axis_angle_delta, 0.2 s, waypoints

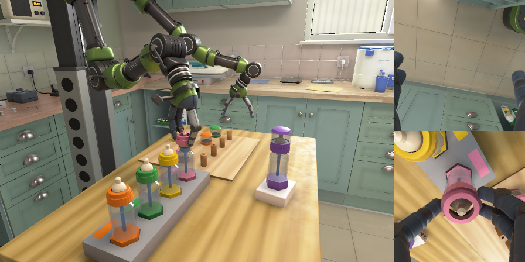R 539 -466 1014, -2 2 -100, -76 65 2, 39, tips 0 -28 145, 12 29 147, -12 29 146. L 601 220 896, 0 0 -100, -100 0 0, 126, tips 0 75 145, 12 -74 147, -12 -74 147. Base. Camera 748 -1087 1262, -26 91 -33, 96 26 -2

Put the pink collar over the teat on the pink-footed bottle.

right position: 0.0 0.0 -1.1; rotation: -0.38 -0.92 -0.03 0.1; gripper: 2.4; thumb: 0.0 1.1 -0.2; index: 0.0 -1.1 -0.3; middle: 0.0 -1.0 -0.3
left position: 0.0 0.0 0.0
base: 0.0 0.0 0.0
